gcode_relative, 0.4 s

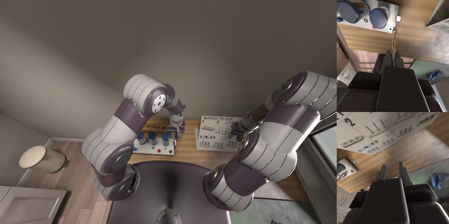R 332 -366 283, 1 0 -100, -25 -97 0, 34. L 317 -17 278, -19 0 -98, 0 -100 0, 13. Base. Camera 15 2 937, 59 4 -81, 7 -100 0

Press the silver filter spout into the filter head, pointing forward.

T1 G91 G1 X0.0 Y0.1 Z0.0
T2 G91 G1 X-23.1 Y15.7 Z-30.5 A0.0 B0.0 C0.0 S0.3
